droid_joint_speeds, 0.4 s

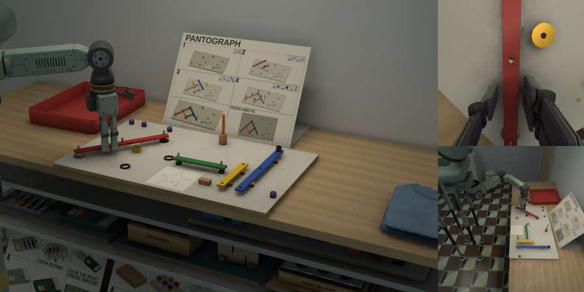R joints -50 95 85 110 84 93 -19, 695 -44 44, 1 0 -100, -66 -76 0, 33. Torso joints 574. Base. Camera -768 -976 753, 85 35 -39, 38 -92 0

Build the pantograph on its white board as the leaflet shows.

[0.01, 0.07, -0.09, 0.00, -0.07, 0.04, 0.01, 0.70, 0.000, 0.000, 0.000, 0.000]
